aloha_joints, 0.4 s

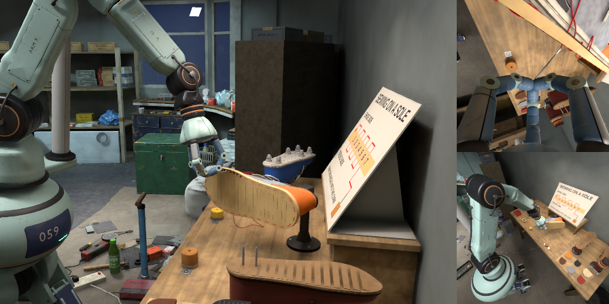R joints -27 16 117 -39 32 82, 446 155 206, 33 -14 -93, 86 -37 36, 0, tips 0 -7 133, 6 5 133, -7 4 133. Torso joints 278. Base. Camera 875 -725 505, -38 89 -23, 92 39 0
[-0.472, 0.287, 2.044, -0.685, 0.554, 1.437, 0.00, 0.000, -0.007, 0.133, 0.006, 0.005, 0.133, -0.007, 0.004, 0.133, 0.278, 0.000, 0.000, 0.000]

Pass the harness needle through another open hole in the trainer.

[-0.491, 0.259, 2.096, -0.711, 0.552, 1.481, 0.00, 0.000, -0.002, 0.130, 0.001, 0.000, 0.129, 0.000, 0.001, 0.129, 0.278, 0.000, 0.000, 0.000]
